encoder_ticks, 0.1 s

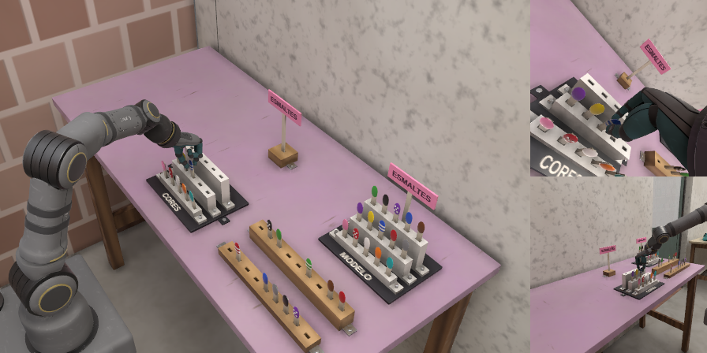R joints -5 14 29 104 -47 41 65, 499 199 106, 1 -2 -100, 100 -7 1, 3, tips 12 27 105, 13 49 106, 5 38 55. Torso joints 452. Base. Camera -12 -828 1046, 44 61 -66, 81 -58 0
1995,2213,2383,3227,1517,2513,2787,3,12,27,105,13,49,106,5,38,55,452,0,0,2048

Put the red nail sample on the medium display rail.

2018,2184,2393,3209,1569,2535,2725,9,12,24,105,13,53,105,5,38,59,452,0,0,2048
